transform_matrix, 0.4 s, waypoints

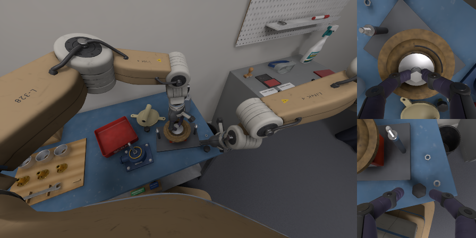R 354 -104 91, 34 19 -92, 20 -97 -12, 39, tips 0 -28 146, 0 28 146. L 416 55 108, 0 0 -100, -86 50 0, 10, tips 0 13 146, 0 -13 146. Base. Head 7 53. Camera 95 8 605, 59 7 -80, 12 -99 0
right matrix: 0.920 0.199 0.337 0.354 0.143 -0.972 0.185 -0.104 0.364 -0.123 -0.923 0.091; gripper: 0.039; thumb: 0.000 -0.028 0.146; index: 0.000 0.028 0.146
left matrix: -0.505 -0.863 -0.002 0.416 -0.863 0.505 -0.001 0.055 0.001 0.001 -1.000 0.108; gripper: 0.010; thumb: 0.000 0.013 0.146; index: 0.000 -0.013 0.146
base: 0.000 0.000 0.000
head: 0.122 0.927

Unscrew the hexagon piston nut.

right matrix: 0.920 0.199 0.337 0.354 0.143 -0.972 0.185 -0.104 0.364 -0.122 -0.923 0.091; thumb: 0.000 -0.027 0.146
left matrix: -0.231 -0.973 -0.002 0.418 -0.973 0.231 -0.001 0.055 0.001 0.002 -1.000 0.108; gripper: 0.015; thumb: 0.000 0.017 0.146; index: 0.000 -0.017 0.146
